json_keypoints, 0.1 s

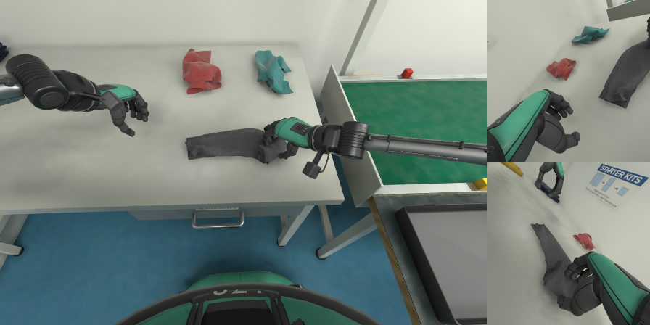R 478 -112 810, 21 22 -95, 67 68 30, 38, tips 15 20 124, 21 73 125, 4 73 125, -13 74 122, -28 76 109. L 508 242 895, 0 0 -100, -94 34 0, 36, tips 15 -21 124, 21 -72 125, 4 -73 125, -12 -73 122, -28 -75 109. Base. Head -3 52. Camera 117 -4 1308, 54 -3 -84, -5 -100 1
{"right": {"points": [452.5, -138.1, 924.5, 458.1, -131.6, 801.3, 497.2, -92.2, 818.9], "thumb": [14.8, 20.2, 124.5], "index": [21.2, 73.4, 125.3], "middle": [4.2, 73.4, 125.1], "ring": [-12.8, 74.0, 122.0], "little": [-27.7, 75.8, 108.8]}, "left": {"points": [507.7, 242.0, 1014.9, 481.1, 251.7, 894.9, 534.1, 232.5, 894.9], "thumb": [14.9, -21.2, 124.3], "index": [20.9, -72.3, 125.4], "middle": [4.2, -72.7, 125.0], "ring": [-12.2, -72.9, 121.7], "little": [-27.7, -74.9, 108.9]}, "base": [0.0, 0.0, 0.000], "head": [-0.051, 0.901]}

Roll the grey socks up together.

{"right": {"points": [452.5, -138.2, 913.1, 458.2, -131.6, 789.9, 497.4, -92.2, 807.6], "thumb": [15.0, 19.9, 124.5], "index": [21.5, 73.3, 125.3], "middle": [4.3, 73.8, 125.1], "little": [-27.7, 75.9, 108.8]}, "left": {"points": [507.7, 242.0, 1014.8, 480.9, 251.8, 894.9, 534.2, 232.5, 894.8], "thumb": [15.2, -20.6, 124.6], "index": [20.5, -72.7, 125.4], "middle": [4.4, -72.1, 125.0], "ring": [-12.0, -72.7, 121.7], "little": [-27.7, -75.0, 108.9]}, "head": [-0.053, 0.901]}
